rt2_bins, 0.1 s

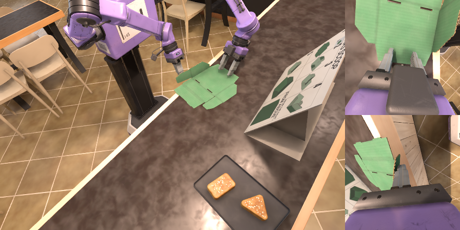R 432 -25 26, 43 -9 -90, -88 21 -43, 0. L 589 118 20, -13 -48 -87, -97 26 0, 50. Base. Camera 948 -538 647, -49 38 -78, 74 65 -15

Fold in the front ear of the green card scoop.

0 141 127 129 137 138 129 255 128 128 128 128 128 128 118 128 128 128
